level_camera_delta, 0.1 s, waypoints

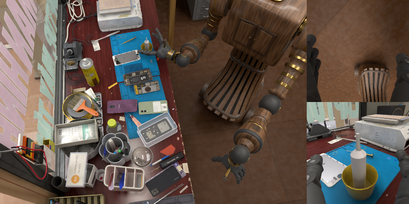R -59 1230 1016, -84 3 55, 55 -4 84, 126, tips 0 -72 147, 23 94 136, 0 72 147, -23 95 136. L 326 1311 318, 0 100 0, -80 0 60, 126, tips 0 76 145, 23 -74 147, 0 -74 147, -23 -74 147. Camera 1317, -2 89 46, 100 2 0

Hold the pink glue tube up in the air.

R500500499500500500501t500496498i500508493m500503499r500507494 L501500500500500500500
